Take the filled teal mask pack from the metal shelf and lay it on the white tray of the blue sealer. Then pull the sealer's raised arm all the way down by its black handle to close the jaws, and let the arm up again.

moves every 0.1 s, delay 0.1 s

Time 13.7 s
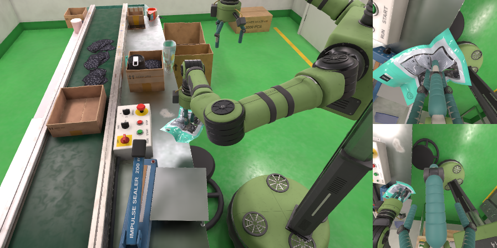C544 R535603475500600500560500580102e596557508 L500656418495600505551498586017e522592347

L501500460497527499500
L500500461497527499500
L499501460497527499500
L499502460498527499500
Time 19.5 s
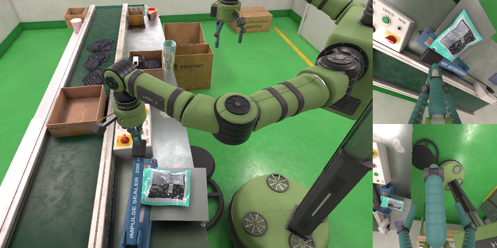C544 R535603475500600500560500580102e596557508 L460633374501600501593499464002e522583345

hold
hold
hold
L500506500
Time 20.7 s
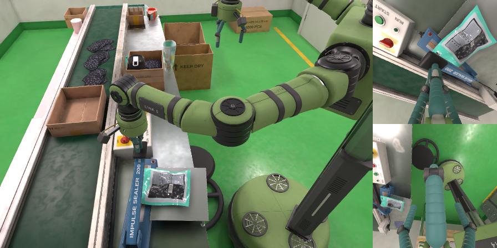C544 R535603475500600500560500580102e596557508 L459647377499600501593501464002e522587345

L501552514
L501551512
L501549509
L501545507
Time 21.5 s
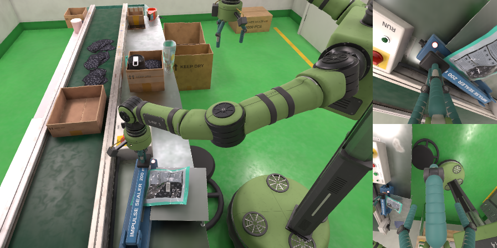C544 R536602475500600500560500580102e596557508 L459667382499600501593501464002e521596352

hold
L501525502
hold
hold
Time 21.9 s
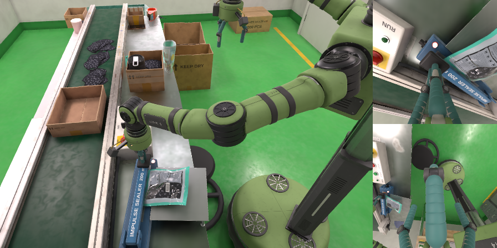C544 R536602475500600500560500580102e596557508 L459667382499600501593501464002e520596353

hold
hold
hold
hold
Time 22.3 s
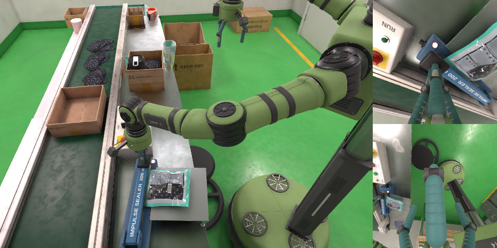C544 R536602475500600500560500580102e596557508 L459667382499600501593502464002e520596353

hold
hold
hold
hold
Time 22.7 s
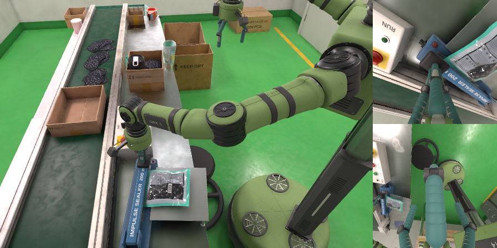C544 R536602475500600500560500580102e596557508 L459667382499600501593502464002e520596353

hold
hold
hold
hold
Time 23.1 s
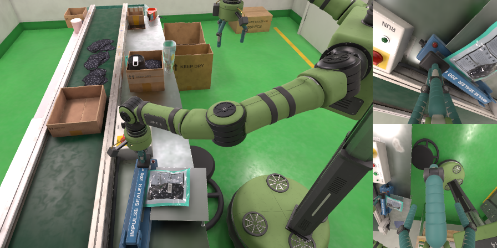C544 R536602475500600500560500580102e596557508 L459667382499600501593502464002e520596353

hold
hold
hold
hold
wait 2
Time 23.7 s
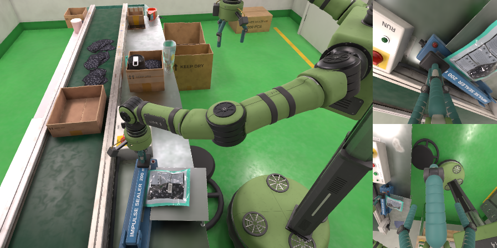C544 R536602475500600500560500580102e596557508 L459667382499600501593502464002e520596353

hold
hold
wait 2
L501526502
L501527502
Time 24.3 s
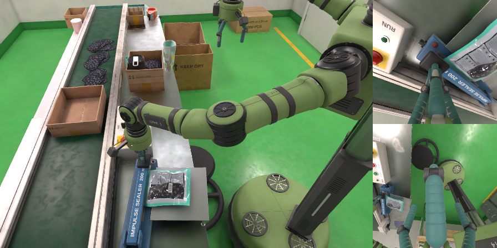C544 R536602475500600500560500580102e596557508 L459667382499600501593501464002e520596353

hold
hold
hold
hold
hold
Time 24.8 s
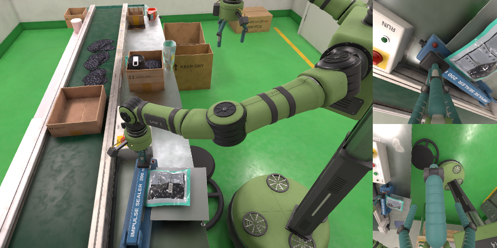C544 R536602475500600500560500580102e596557508 L459667382499600501593502464002e520596353

hold
hold
hold
hold
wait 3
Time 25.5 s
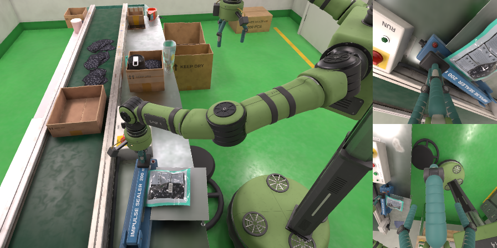C544 R537602475500600500560500580102e596557508 L459667382498600501593502464002e520596353

L501523502e500503502
L501518502
L501507501
L501496500
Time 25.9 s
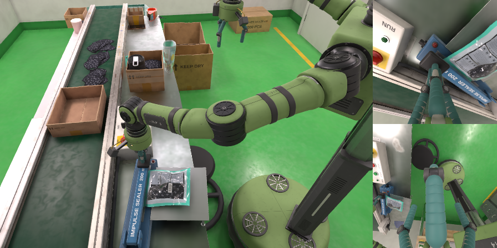C544 R536602475500600500560500580102e596557508 L459667382499600501593501464002e520596353

L501483498
L501472495
L501465491
L501463488
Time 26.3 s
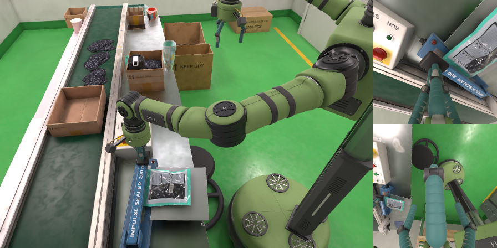C544 R535603475500600500560500580102e596557507 L459659381499600501593501464002e521592349

L500463485
L500463483
L500462482
L500462482499500499516
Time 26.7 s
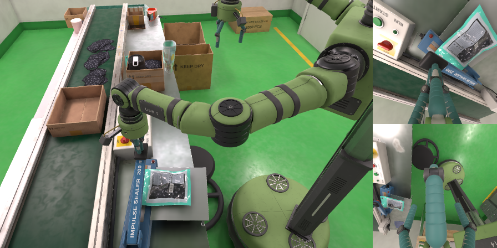C544 R535603475500600500560500580102e595557507 L459646376500600501593501463002e522587345

L500458487
L500453492500500500540
L500445498500500500533
Re500499500 L500436498500500500540e497478505
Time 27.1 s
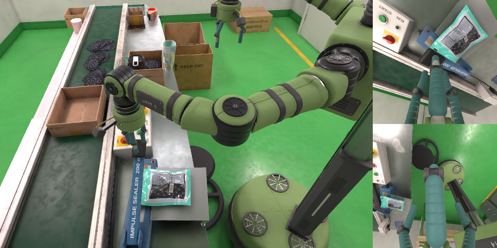C544 R534603475500600500560499580102e596557507 L459633373500600501593500463050e523583344

L501433499500500500531e496477509
L500435499500500500532e495475512
L500446500
L499459500
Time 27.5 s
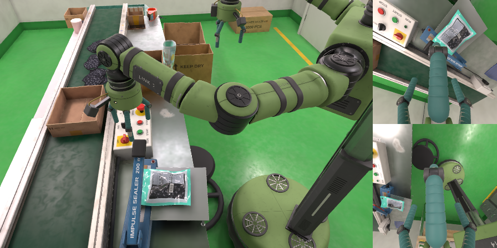C544 R535603475500600500560500580102e596556507 L459613373500600501593501463092e521576347

L500475500
hold
hold
L500499500
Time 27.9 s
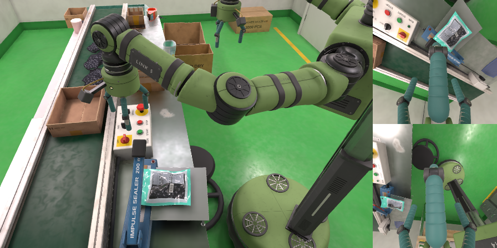C544 R535603475500600500560500580102e596556508 L459607373500600501593500464092e521574349

hold
hold
hold
hold
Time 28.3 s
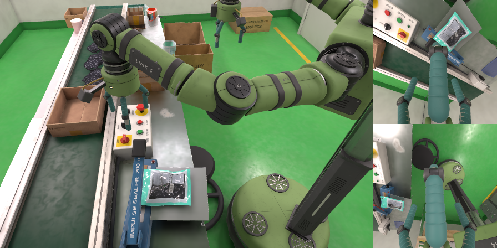C544 R535603475500600500560500580102e596556508 L459607373500600501593500463092e521574349

hold
hold
hold
hold
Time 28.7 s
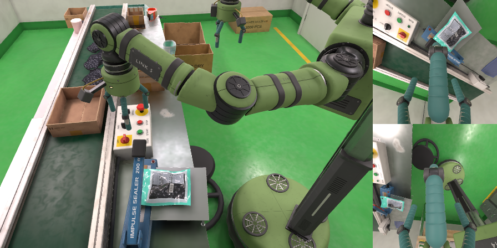C544 R535603475500600500560500580102e596556508 L459607373500600501593500463092e521574349

done
